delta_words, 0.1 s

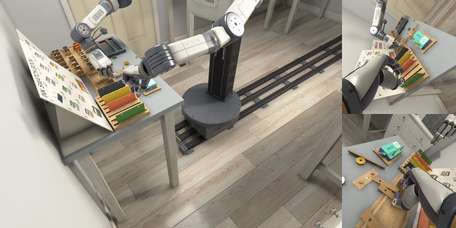R -334 640 873, 0 100 1, 73 0 -68, 13, tips 17 27 106, 17 67 107, 6 43 74, -10 40 66, -22 39 60. L -158 529 626, -32 95 -8, 53 11 -84, 13, tips 15 -33 124, 24 -61 126, 7 -61 125, -10 -40 66, -21 -39 59. Base. Camera 1467, -5 72 69, 100 6 0

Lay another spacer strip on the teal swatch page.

R down 12 tipaway 0 open 1t500500500i500500500m500500500r501500500l500500500 L right 0 tipaway 0t500500500i500500500m500499500r500500500l500500500 B500500500
